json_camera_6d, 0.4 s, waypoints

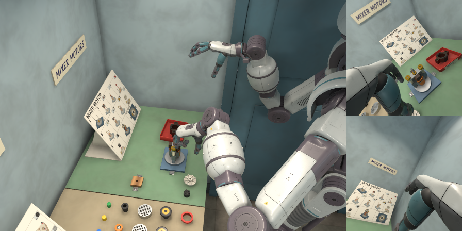R 141 -240 1452, -59 56 59, -73 -67 -9, 119, tips 21 -14 152, 30 130 154, 6 130 154. L 59 147 1389, -2 77 64, 94 23 -24, 47, tips 21 -11 153, 22 -104 154, 9 -55 92. Base. Camera 1156, 1 -77 -63
{"right": {"position": [0.141, -0.240, 1.452], "rotation": [-0.346, 0.486, -0.802, -0.733, -0.673, -0.092], "gripper": 0.119, "thumb": [0.021, -0.014, 0.152], "index": [0.030, 0.130, 0.154], "middle": [0.006, 0.130, 0.154]}, "left": {"position": [0.059, 0.147, 1.389], "rotation": [0.332, -0.595, 0.731, 0.943, 0.229, -0.242], "gripper": 0.047, "thumb": [0.021, -0.011, 0.153], "index": [0.022, -0.104, 0.154], "middle": [0.009, -0.055, 0.092]}, "base": [0.000, 0.000, 0.000]}

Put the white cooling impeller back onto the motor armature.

{"right": {"position": [0.141, -0.239, 1.453], "rotation": [-0.348, 0.487, -0.801, -0.734, -0.673, -0.091], "gripper": 0.119, "thumb": [0.021, -0.014, 0.152], "index": [0.030, 0.130, 0.154], "middle": [0.006, 0.130, 0.155]}, "left": {"position": [0.080, 0.266, 1.413], "rotation": [0.169, -0.624, 0.763, 0.985, 0.124, -0.117], "gripper": 0.047, "thumb": [0.021, -0.012, 0.153], "index": [0.022, -0.104, 0.154], "middle": [0.009, -0.054, 0.092]}, "base": [0.000, 0.000, 0.000]}
